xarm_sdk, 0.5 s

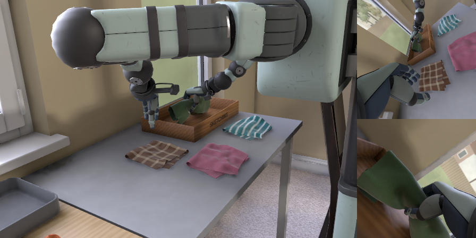R 603 -350 804, 39 -1 -92, 92 1 39, 17, tips 14 21 106, 18 51 106, 3 50 105, -11 47 103. L 428 94 912, 5 -8 -100, -54 84 -9, 40, tips 12 -13 104, 18 -66 105, 3 -65 106, -10 -66 102. Base. Camera -142 781 1223, 54 -77 -33, -83 -56 -4
right.set_servo_cartesian([602.7, -350.0, 803.8, 157.3, 1.0, 90.4])
right.set_gripper_position(177)
right.move_thumb(13.5, 21.2, 105.6)
right.move_index(17.7, 51.1, 105.8)
right.move_middle(3.5, 49.9, 104.9)
right.move_ring(-11.4, 47.2, 103.1)
left.set_servo_cartesian([427.8, 94.4, 912.1, -174.7, -0.2, -147.5])
left.set_gripper_position(421)
left.move_thumb(12.1, -13.1, 104.5)
left.move_index(17.6, -65.7, 105.1)
left.move_middle(3.4, -65.4, 105.6)
left.move_ring(-10.4, -66.2, 102.2)
base.move(0.0, 0.0, 0.0)

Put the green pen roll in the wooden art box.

right.set_servo_cartesian([569.8, -351.7, 788.3, 161.4, 0.9, 89.8])
right.set_gripper_position(19)
right.move_thumb(13.2, 35.3, 102.3)
right.move_index(17.3, 43.3, 103.4)
right.move_middle(3.9, 48.3, 104.3)
right.move_ring(-10.5, 44.5, 102.0)
left.set_servo_cartesian([427.7, 94.4, 912.0, -174.7, -0.2, -147.5])
left.move_thumb(12.2, -12.9, 104.5)
left.move_index(17.5, -65.8, 105.1)
left.move_middle(3.4, -65.5, 105.5)
left.move_ring(-10.4, -66.6, 102.2)
base.move(0.1, -0.2, 0.0)
